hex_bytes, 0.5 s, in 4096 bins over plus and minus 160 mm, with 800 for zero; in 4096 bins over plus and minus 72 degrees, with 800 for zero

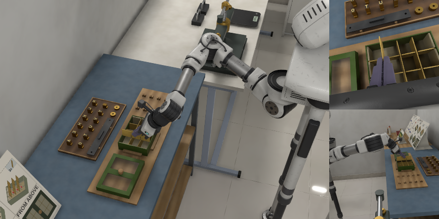R -115 1231 1135, -62 76 20, 30 0 95, 1. Camera 1314, 0 70 72, 100 0 0

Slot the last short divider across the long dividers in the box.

79B7FE878800800800FF8
